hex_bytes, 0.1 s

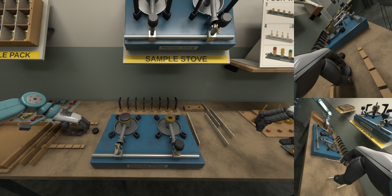R 386 255 194, -20 96 18, -72 -27 64, 45, tips 15 17 124, 22 76 125, 4 77 125. L -349 419 333, 2 100 1, -97 2 -26, 39, tips 16 -18 125, 21 -72 126, 4 -72 125. Base. Head 0 33. Camera 438, 0 54 84, 100 0 0

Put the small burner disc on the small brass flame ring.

800800800800800800870800800800800800800800800800800800800800800800B178007F0800800814800800815800800800800800800
